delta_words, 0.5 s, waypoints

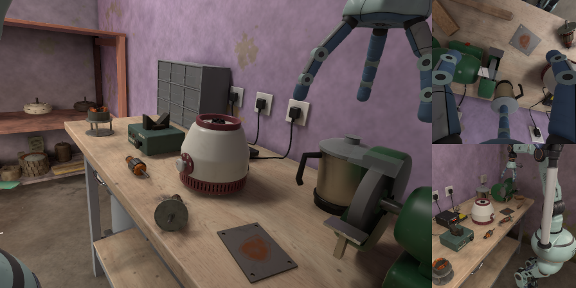R 200 33 343, 0 100 0, -46 0 89, 142, tips 0 -81 147, 69 40 147, -69 40 147. Camera 342, 3 33 94, 100 -9 0

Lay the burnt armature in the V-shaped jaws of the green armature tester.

R close 64t500517503i461478505m539478505
